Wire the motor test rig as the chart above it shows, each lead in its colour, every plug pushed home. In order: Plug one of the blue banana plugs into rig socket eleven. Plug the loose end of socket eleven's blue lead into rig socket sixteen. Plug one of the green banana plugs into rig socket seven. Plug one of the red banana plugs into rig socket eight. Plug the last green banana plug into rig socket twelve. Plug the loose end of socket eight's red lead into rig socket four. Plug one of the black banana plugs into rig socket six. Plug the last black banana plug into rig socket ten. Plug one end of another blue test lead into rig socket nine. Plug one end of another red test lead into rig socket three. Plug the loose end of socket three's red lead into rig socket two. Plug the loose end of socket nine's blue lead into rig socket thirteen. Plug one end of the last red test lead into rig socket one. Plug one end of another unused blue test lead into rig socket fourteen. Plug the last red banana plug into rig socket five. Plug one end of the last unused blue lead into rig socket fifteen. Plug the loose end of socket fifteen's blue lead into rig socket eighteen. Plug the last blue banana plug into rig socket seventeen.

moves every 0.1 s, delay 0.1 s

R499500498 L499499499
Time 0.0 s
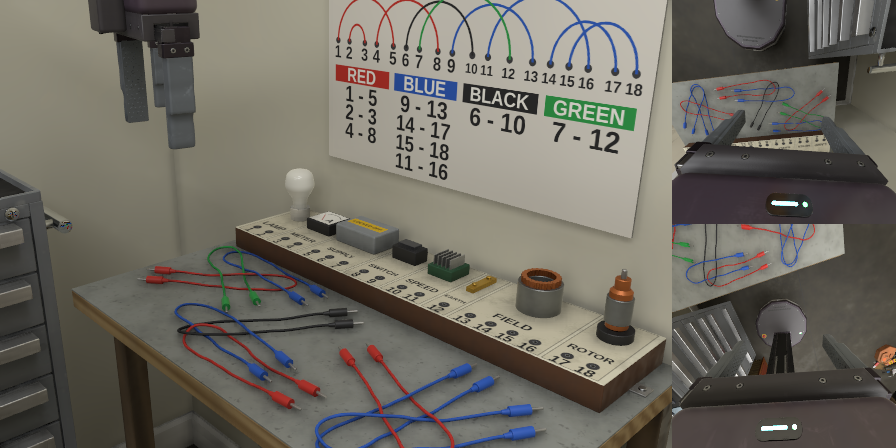C520 R461540406500600500553500415110e469456327 L438547489500600500447500585110e363468485

hold
L499499500500500499500
R500499499 L499498503499499498500
L498497507498498497500
L497496511497498496500e492504501
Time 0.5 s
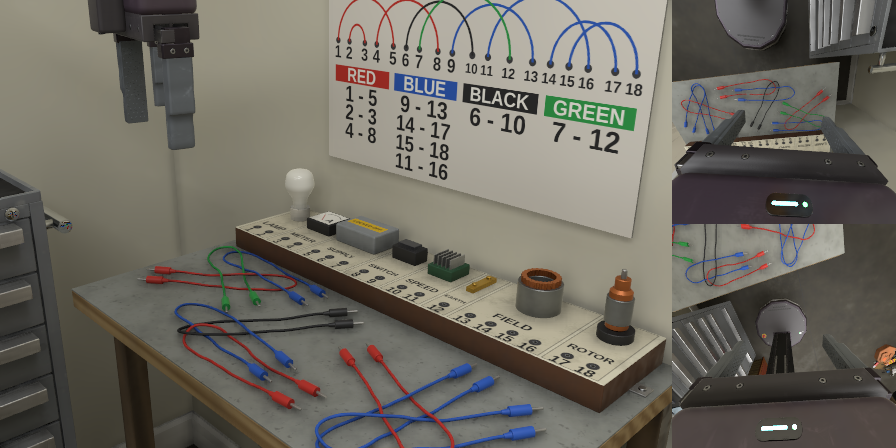C520 R461540406500600500553500415110e469456327 L438546490502600499447501585110e361469486

L496496514497498495500e489504501
L495496516496497494500e486508503
L495496518495497493500e484511504
L494497521495497492500e483514505
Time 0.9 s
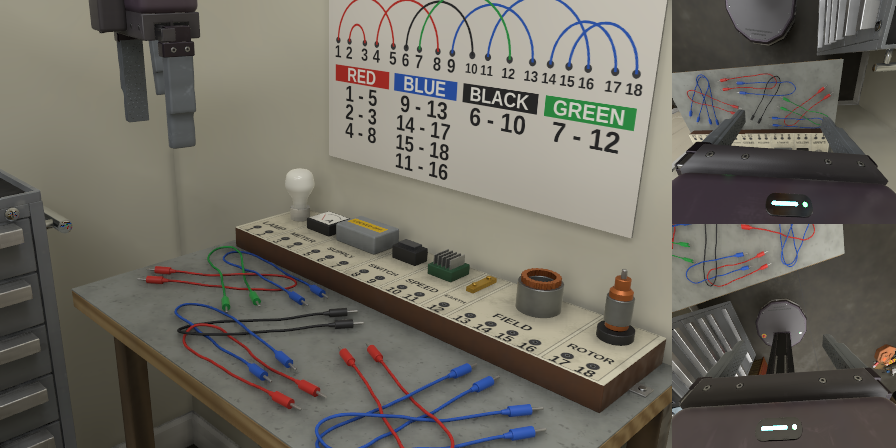C520 R461540406500600500553500415110e469456327 L437545496509599494444510582110e355472487

L492498523495497491500e481516506
L491500524494497490500e480519506
L491503524493498489500e480523507
L491507524493499488500e480526507
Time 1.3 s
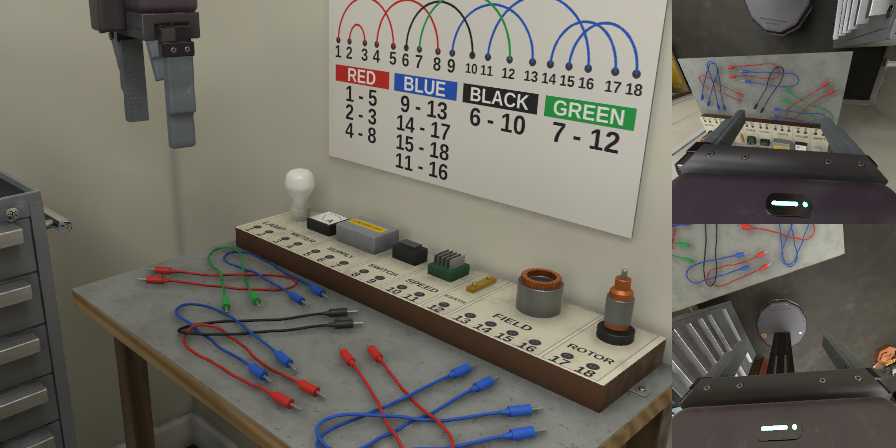C520 R461540406500600500553500415110e469456327 L434545507523596486443525578110e346479489

L492512523493499487500e482528507
L493516521492499487500
L495520519492500487500
L499525516493502486500
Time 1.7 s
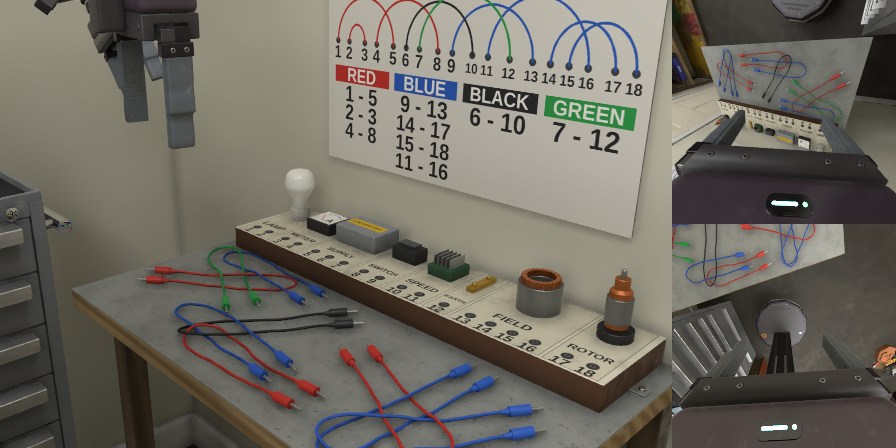C520 R461540406500600500553500415110e469456327 L430550518541587475449545573110e338493492

L503530512493503486500
L508534507493504487500e501540512
L513537502494506487500e508542513
L519539496495507487500e513542513
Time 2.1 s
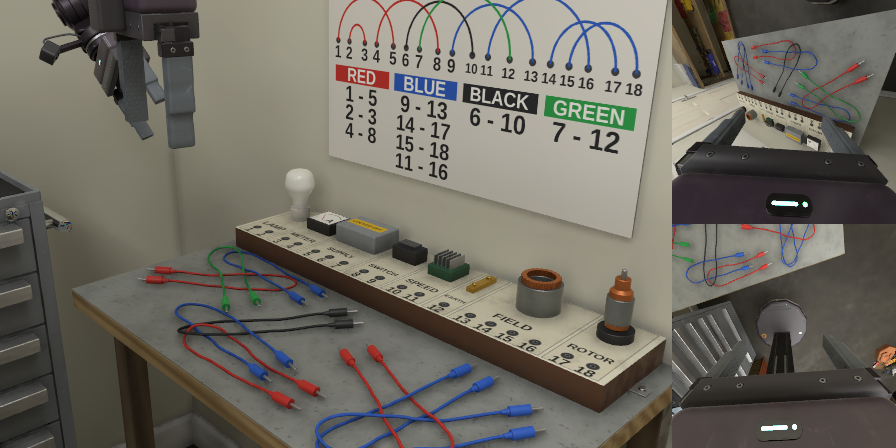C520 R461539406500600500553500415110e469456327 L432563524557573463464563569110e336509497

L524540490496508488500
L530538485498510489500e524535512
L532539480499512490500e531534512
L537535477501513490500e536529511
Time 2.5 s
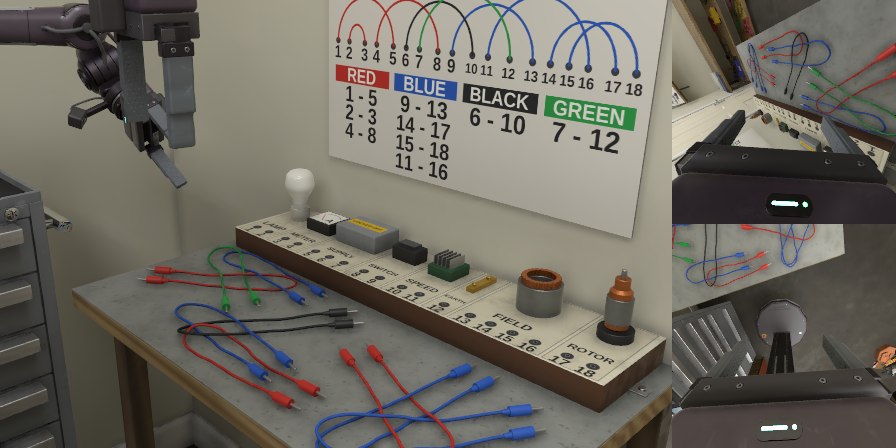C520 R461540406500600500553500415110e469456327 L442581521563559450485572567110e343526502

L537535473503514491500e539524511
L538530472505515492500e542516509
L536527472507515493500e542511507
L533524473509516494500e544506505
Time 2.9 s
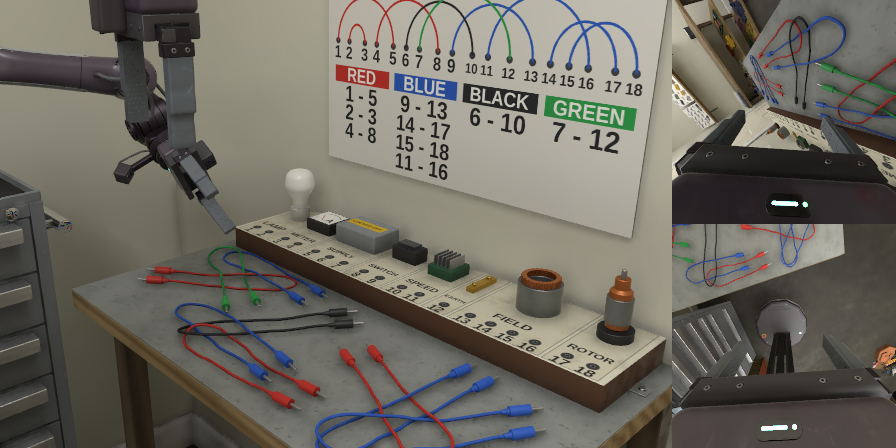C520 R461540406500600500553500415110e469456327 L459596510559552438511570570110e360536506

L529522476510516495500e545501504
L527518481511516496500e546496502
L524516485513516496500e543492500
L521512490515516497500e541488498
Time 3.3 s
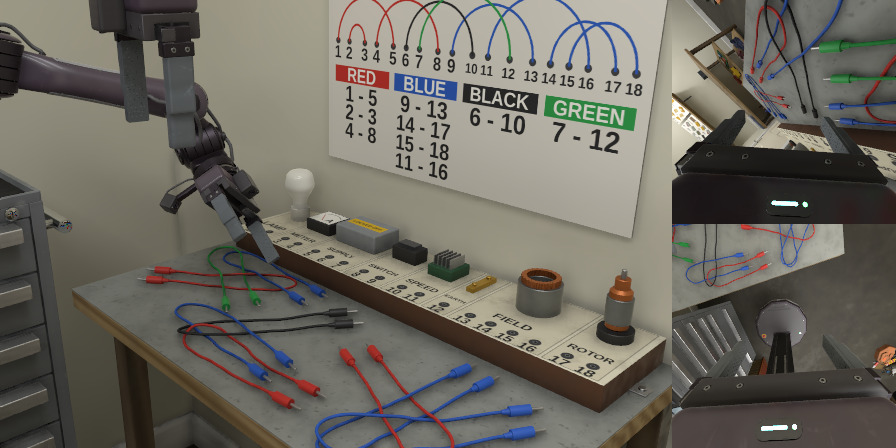C520 R461540406500600500553500415110e469456327 L473606501547557433535558574110e378537508

L518508496516516497500e540485496
L516505502516515497500e537482495
L515502506516514498500
L513498510516513498500
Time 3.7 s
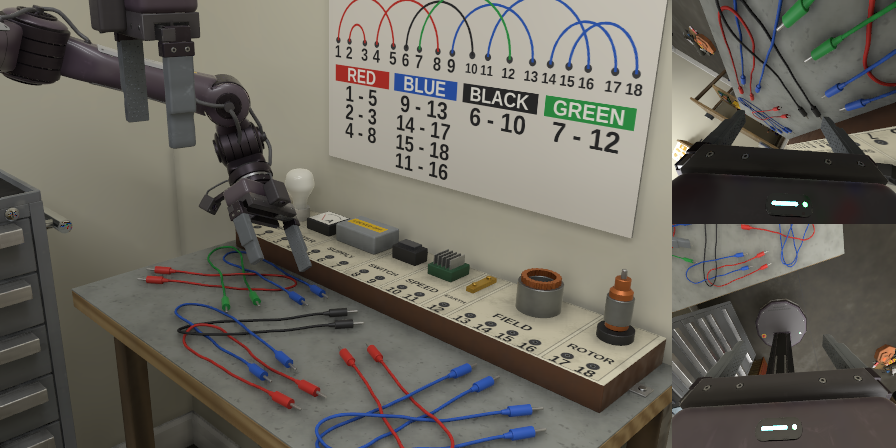C520 R461540406500600500553500415110e469456327 L482611499534570437556539573110e395530506

L512494514516512498500
L511492516516511498500e525480491
L510489517515511498500e522478490
L509487517513510499500
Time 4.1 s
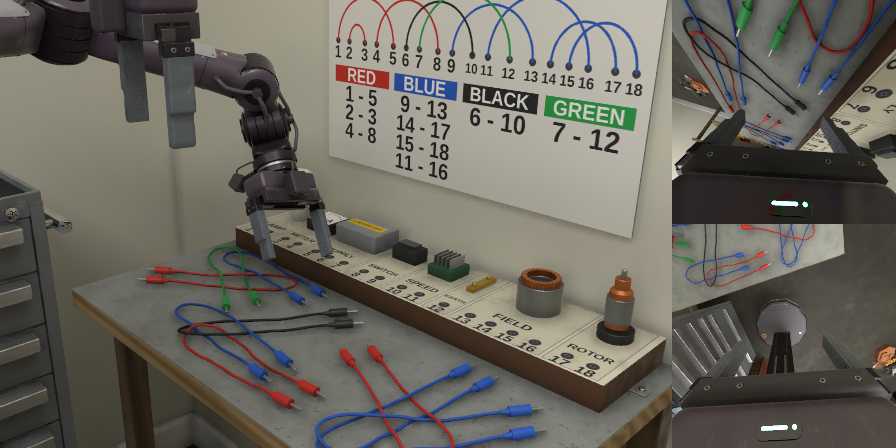C520 R461539406500600500553500415110e469456327 L488609505526583450570519568110e406522503

L508487516512508499500
L508486515511506499500
L505488513509505499500
L504490510508505499500
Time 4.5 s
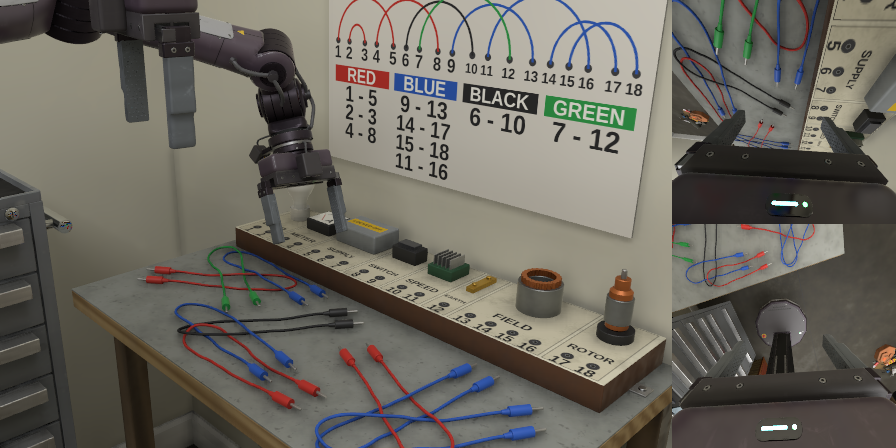C520 R461540406500600500553500415110e468456327 L492604513522590463579506561110e412515499

L502492507506503500500
L501494504503502500500
hold
L500499498501500500500
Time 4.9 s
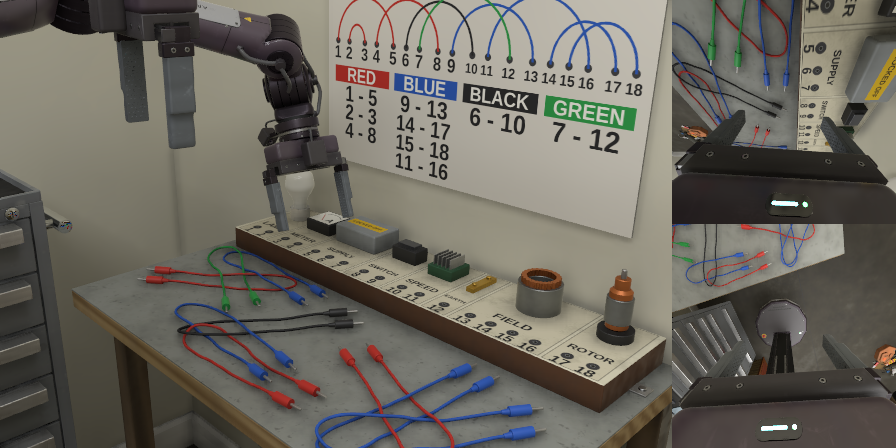C520 R461540406500600500553500415110e468456327 L493600517521593470582500557110e415512498

L499499498
hold
hold
hold
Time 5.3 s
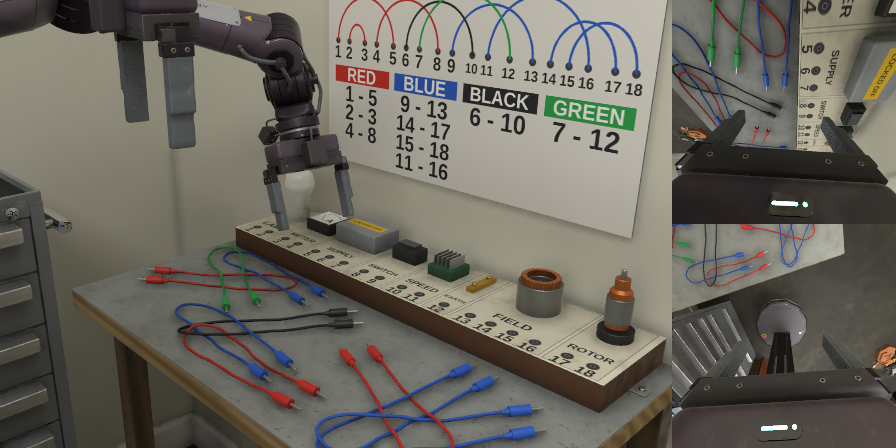C520 R461540406500600500553500415110e468456327 L493600517521593470582500557110e414512498

hold
L499499497
hold
L498498498
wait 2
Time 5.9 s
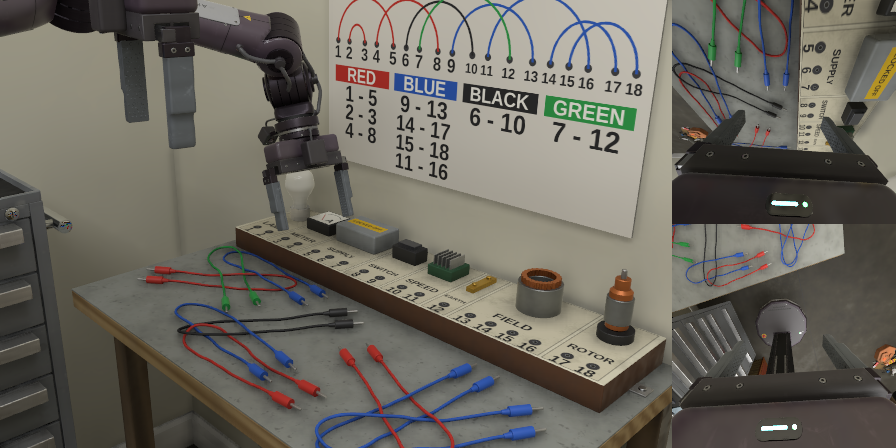C520 R461540406500600500553500415110e468456327 L493600517521593470582500557110e414512498

L500504498500500500489
L500511498500500500460
L499521498500500500460
L499529499500500500460
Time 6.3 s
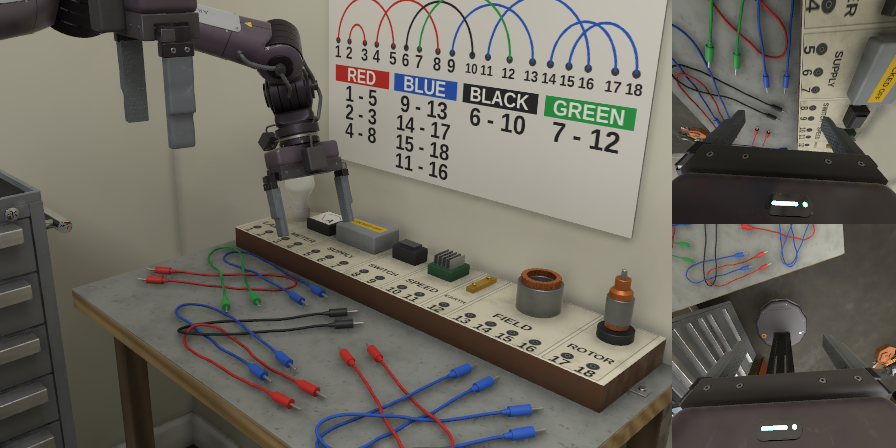C520 R461540406500600500553500415110e468456327 L493604517521593470582500557110e415513498

L499533499500500500460
L499532498500500500460
L499524498500500499460
L499514498500500499464
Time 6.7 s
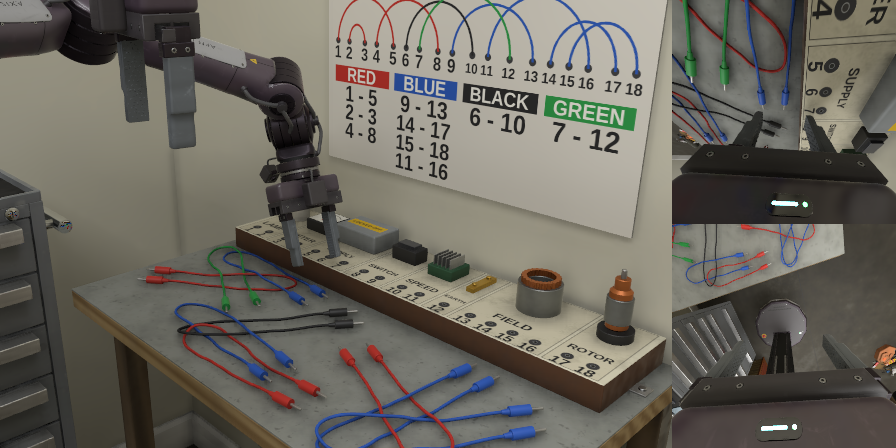C520 R461540406500600500553500415110e468456327 L493618517520593470582501557053e418522497

L498505499
hold
hold
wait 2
L499505498501500501500
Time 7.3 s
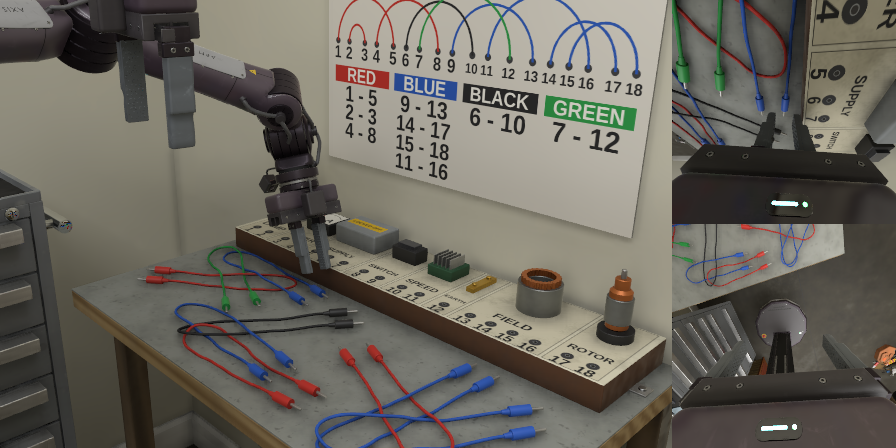C520 R461540406500600500553500415110e468456327 L493620517521593470582500557024e418525496

L499512498501500501497
L499517498
L499518499501501500500
L498515498
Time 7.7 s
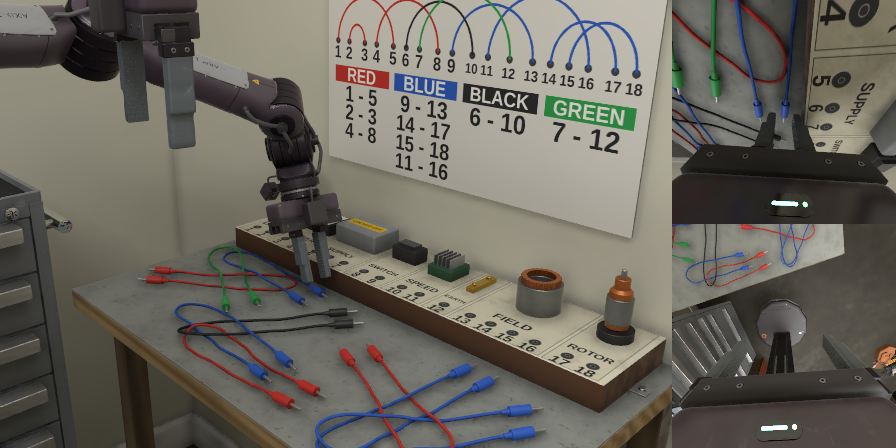C520 R461540406500600500553500415110e468456327 L493625517520593470582501557021e420528495

L498513498501500500480
L498513498
hold
hold
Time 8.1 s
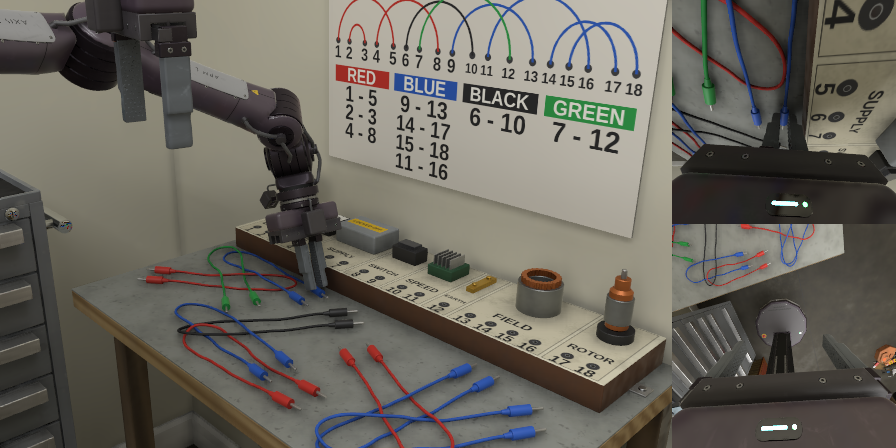C520 R461539405500600500553500415110e469456327 L493628517521594472583499556011e421530494

hold
hold
L499504498
L499500498500500501510
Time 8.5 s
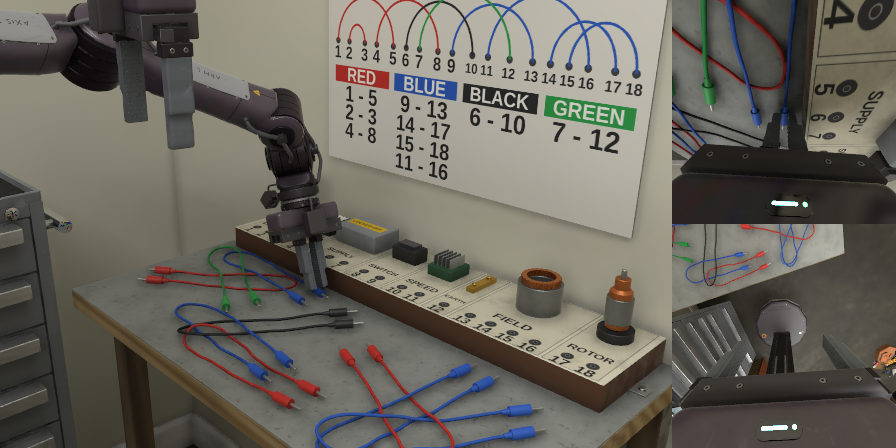C520 R461540406500600500553500415110e469456327 L493628517520594471583499556010e421531493

L500500498500500501508
L500499498
hold
L500499500
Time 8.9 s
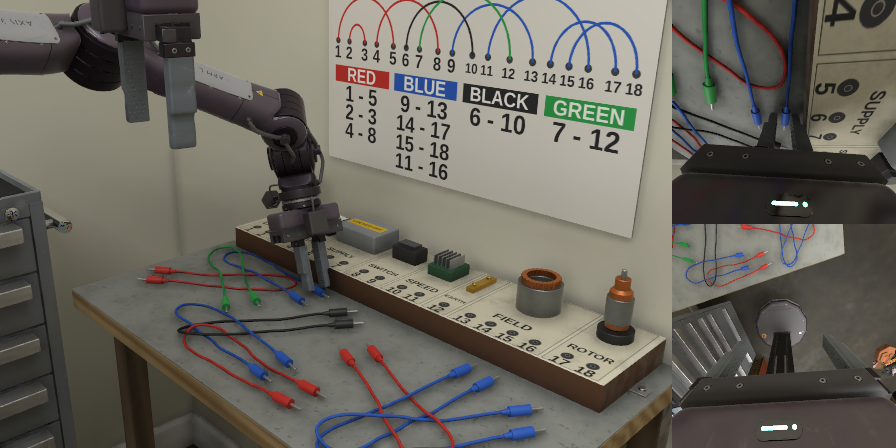C520 R461540406500600500553500415110e469456327 L493628517519594471583501556020e421530493

L500501500
L499503499
L499504499
L499504499
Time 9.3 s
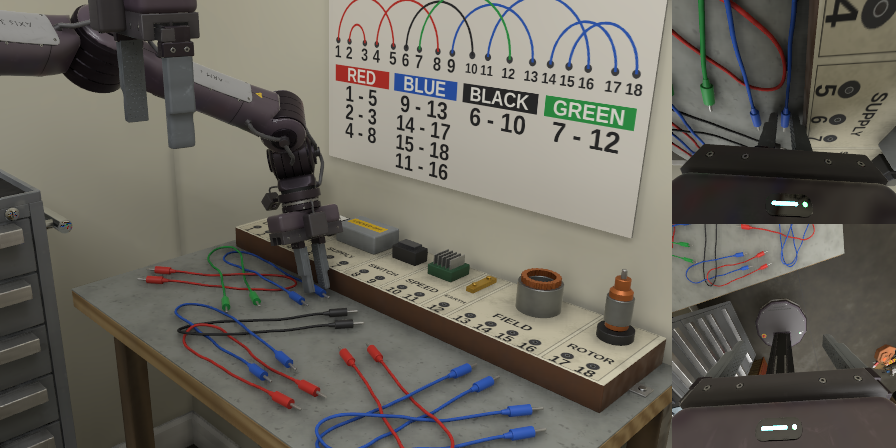C520 R461539406500600500553500415110e468456327 L493629517519594471583500556018e421531493

hold
hold
L499500499500500500482
hold
hold
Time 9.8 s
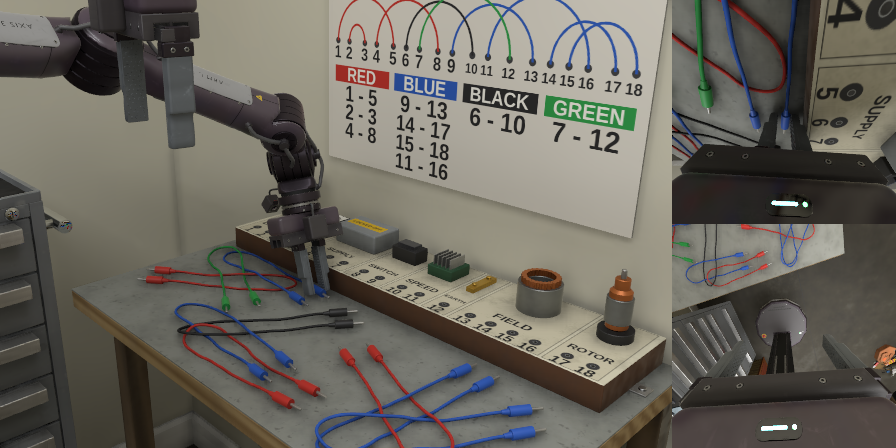C520 R461540406500600500553500415110e468456327 L493630517519594471583500556018e422532493

hold
hold
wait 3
L498496499
L498491498501500499500
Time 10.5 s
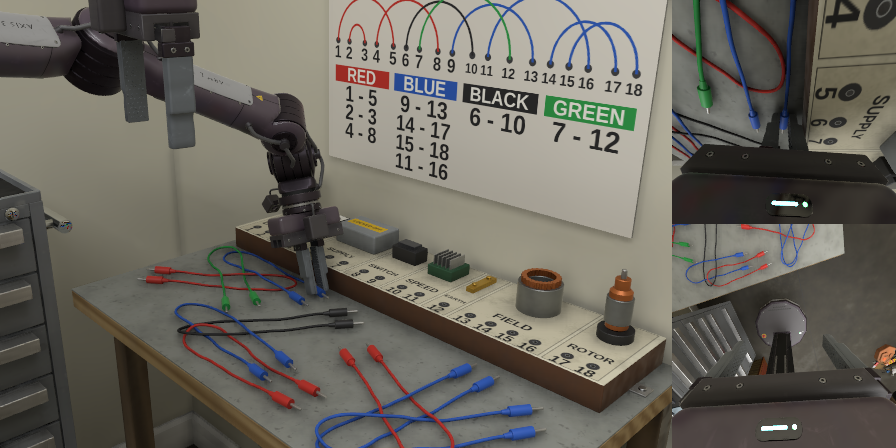C520 R461540406500600500553500415110e468456327 L493630517519594471583500556011e422532493

L501480495503504496500
L503471491507509492500
L507467485514515486500
L511468480520521481500
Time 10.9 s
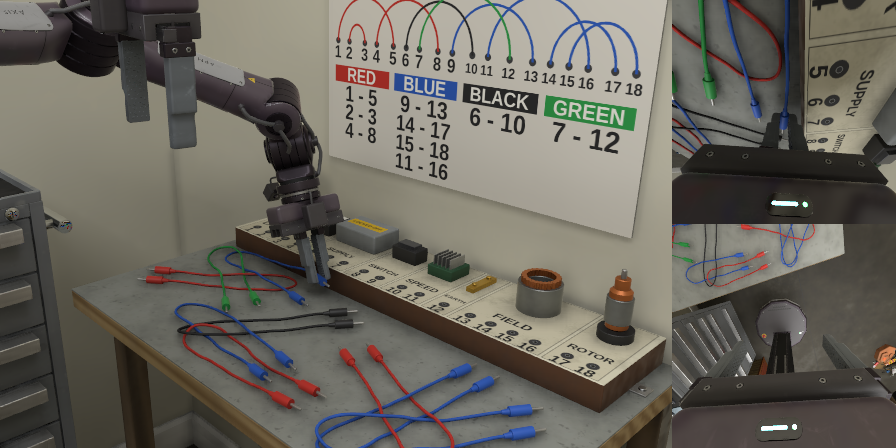C520 R462540406500600500553500415110e468456327 L494623515523594475586492550012e415524498

L515472479524525480500
L519478480526525481500
L522484482529524483500
L524487485531524484500e497501501
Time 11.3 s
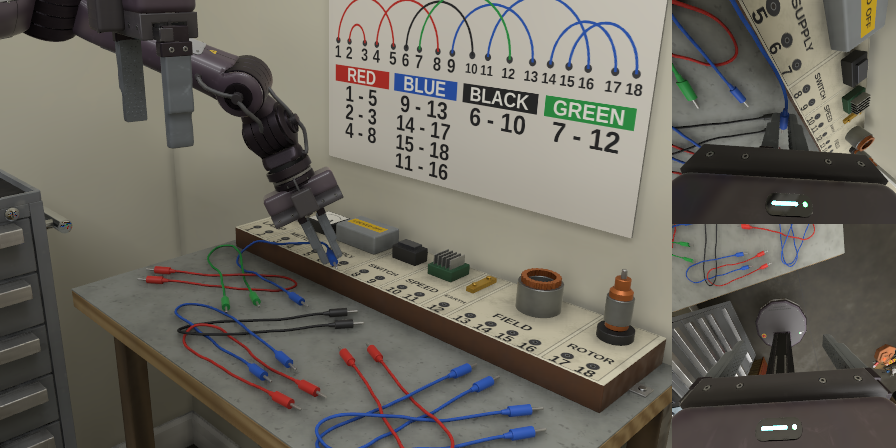C520 R461539406500600500553500415110e468456327 L501611507545589495589456509011e401515504

L525489486532523485500e502507500
L525491488534521486500e507512499
L525493488536519488500e512515497
L526493489537518490500e517516495
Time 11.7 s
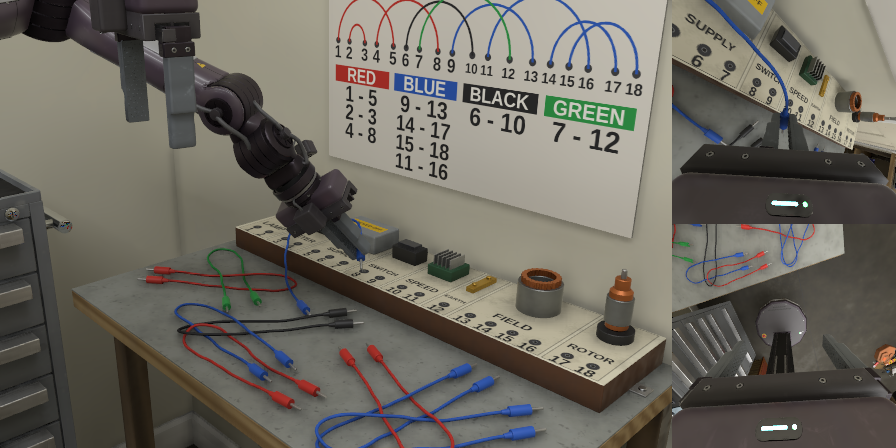C520 R461539406500600500553500415110e468456327 L512606502566573516571446455011e401517505

L527493490538516491500e521516492
Re500501501 L526495490538514492500e523520489
L525501491535511494500e523527487
L523508494530508496500e524530484
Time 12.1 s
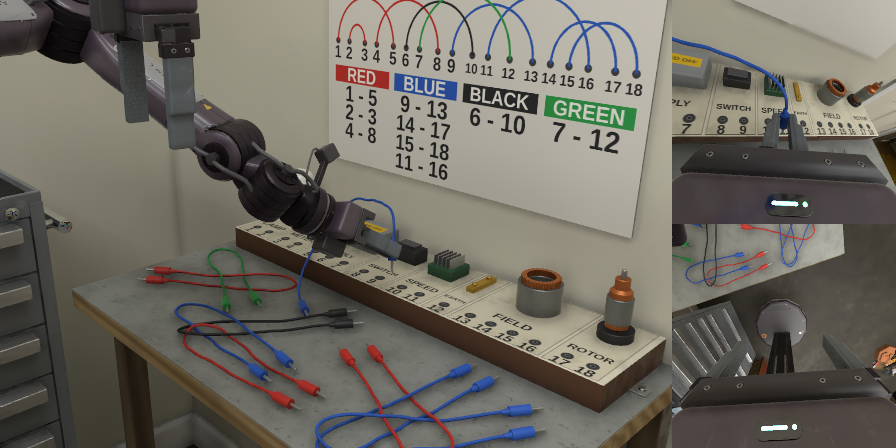C520 R461540406500600500553500415110e468456327 L524604497581549534550475417011e409524501

L516513497519505498500e518527486
L508514500508502499500e508524491
L503511501e503517495
L500507501
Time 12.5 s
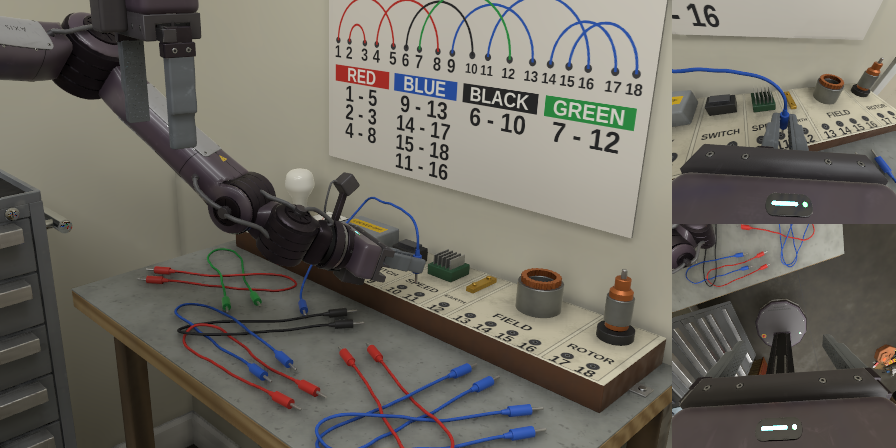C520 R462540406500600500553500415110e469456327 L531609496585535540543500410011e416535496

L500502500
L500500499
hold
hold
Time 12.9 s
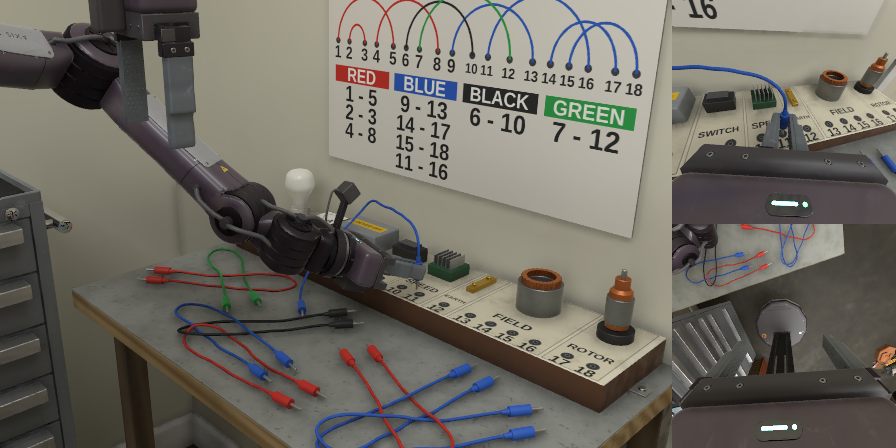C520 R461540406500600500553500415110e468456327 L532611496585535540543500410011e416537496

hold
hold
hold
L499499500
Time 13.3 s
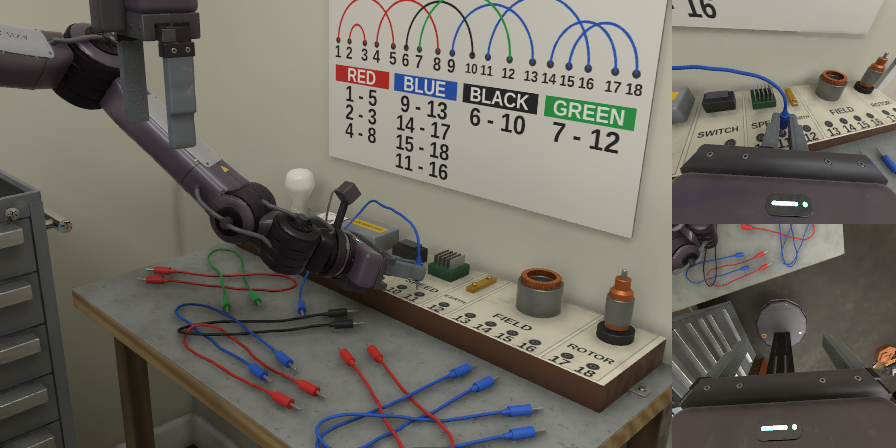C520 R461540406500600500553500415110e468456327 L532611496585535540543500410011e416537496

hold
hold
hold
hold
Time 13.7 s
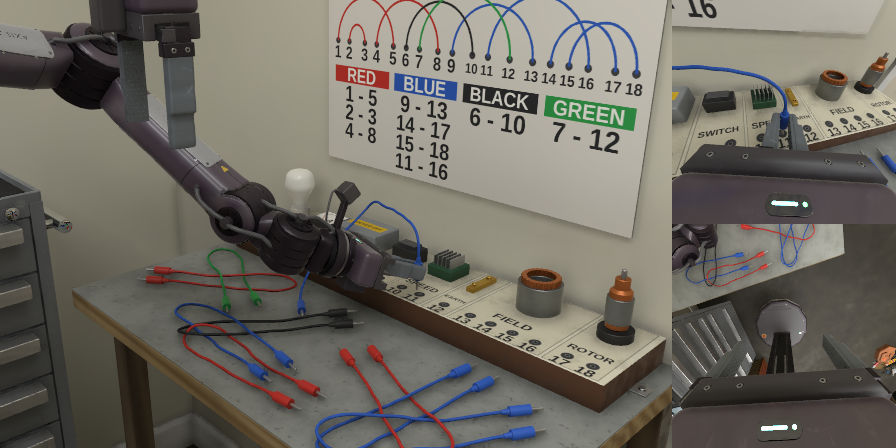C520 R461540406500600500553500415110e468456327 L532611496585535540543500410011e416537496

hold
L500501500
L501503500
L502505500500500501500
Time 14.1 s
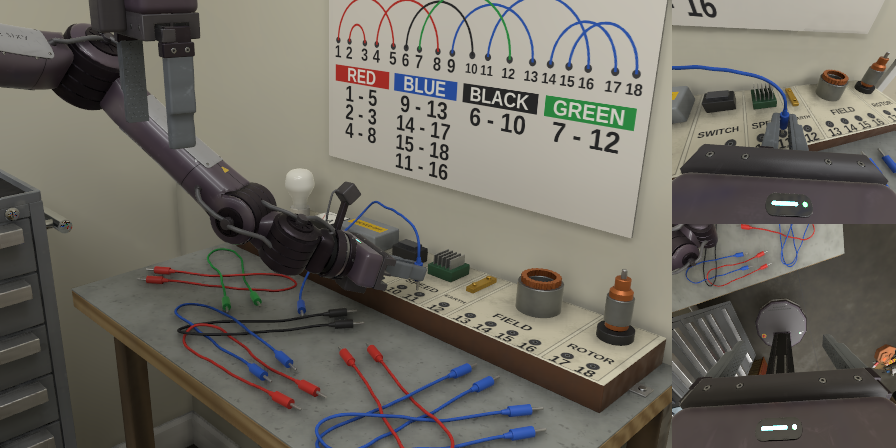C520 R461540406500600500553500415110e468456327 L532612497585535540543500410011e416537496

L503506501
L501507500
L499508500
hold
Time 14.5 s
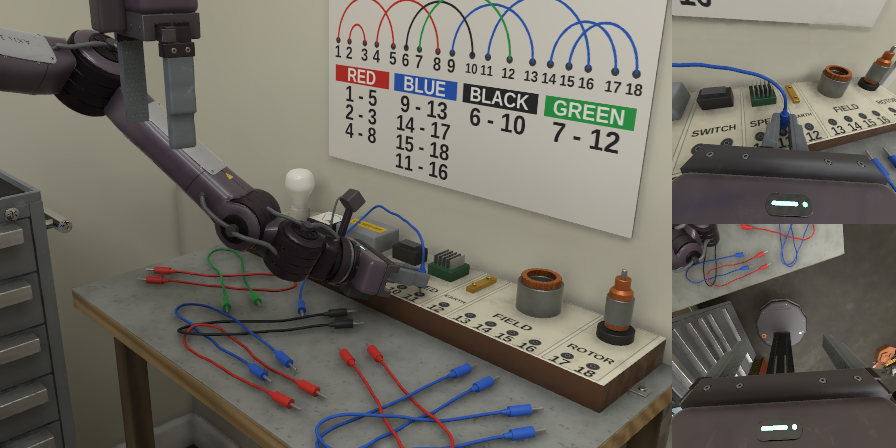C520 R461540406500600500553500415110e468456327 L533615497585535540543500410012e418539494

hold
hold
L499506499
L499509500
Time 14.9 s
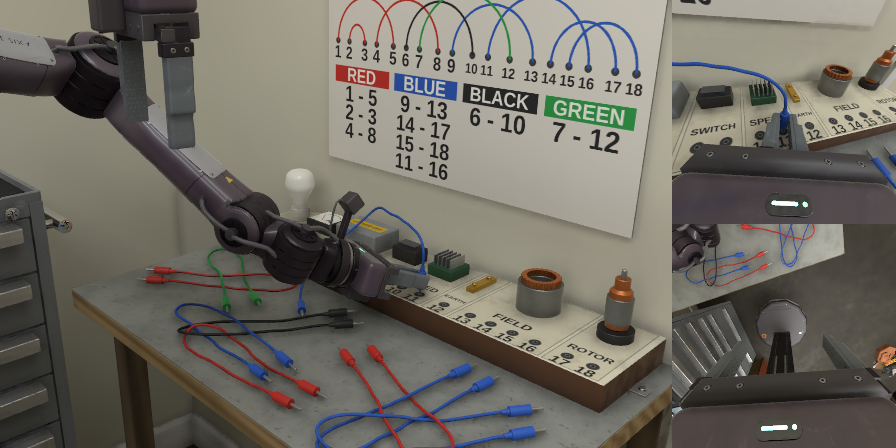C520 R461540406500600500553500415110e468456327 L533615497585535540543500410012e418540494

L499512500
L500515500
L500516500
L501517500
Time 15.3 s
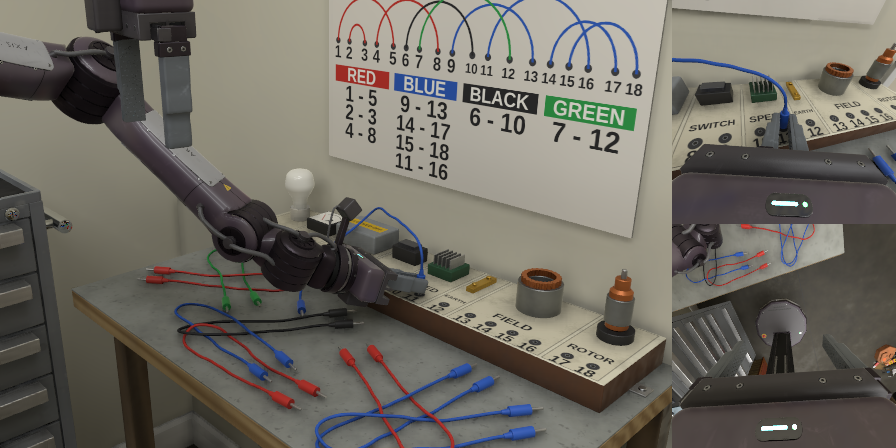C520 R461539405500600500553500415110e469456327 L532617497585534540543500410012e419541493

hold
hold
hold
L500506500500500501500
